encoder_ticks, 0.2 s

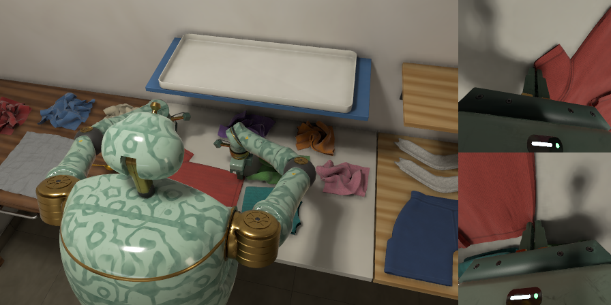R joints 78 18 -91 72 -134 92 -61, 534 -90 14, 0 0 -100, 100 0 0, 5. L joints 77 24 -84 53 108 -80 -24, 615 181 16, 6 -21 -98, -96 -27 0, 3. Torso joints 318. Base. Camera -398 -333 1217, 64 19 -74, 24 -97 -4
2935,2248,1008,2871,525,3099,1359,5,2919,2317,1098,2654,3272,1134,1774,3,318,0,0,2048

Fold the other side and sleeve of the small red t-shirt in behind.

2932,2249,1007,2872,524,3097,1361,6,2917,2319,1097,2657,3271,1135,1776,0,318,0,0,2048
